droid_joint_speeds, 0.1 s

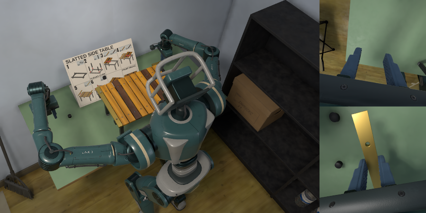R joints 85 51 -92 67 -91 83 -63, 555 -391 102, 1 0 -100, 98 -18 1, 21. L joints 125 64 -116 89 -76 97 16, 459 408 273, -1 1 -100, -11 -99 -1, 42. Torso joints 368. Base. Camera -384 540 1416, 41 -42 -81, -64 -77 7

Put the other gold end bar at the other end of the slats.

[0.36, 0.31, 0.17, 0.84, 0.12, 0.51, 2.09, 1.00, 0.01, 0.00, 0.00, 0.01, 0.00, 0.00, 0.01, 0.62, 0.000, 0.000, 0.000, 0.00]
